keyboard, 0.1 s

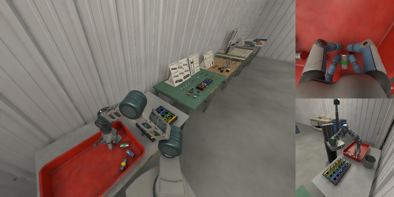R -268 734 373, -1 100 0, -23 0 97, 38, tips 0 -26 155, 22 0 153, 0 31 157, -31 0 157. Base. Camera 1561, 0 63 78, 100 0 0

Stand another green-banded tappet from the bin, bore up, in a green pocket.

> a1 s1 z13 thumb 0 -5 1 index 6 0 2 middle 0 7 1 ring -7 0 1
